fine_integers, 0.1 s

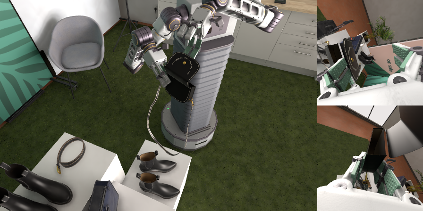R 468 -455 422, 84 21 -51, 38 -88 27, 31. L 519 -414 605, 52 -75 -42, 24 -34 91, 112. Camera 1056 -718 1021, -60 22 -77, 36 93 -2
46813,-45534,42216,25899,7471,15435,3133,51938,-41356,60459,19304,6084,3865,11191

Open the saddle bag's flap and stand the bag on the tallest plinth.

46403,-46231,42465,26003,7138,15497,2963,50389,-40138,60565,19322,6069,3864,11193
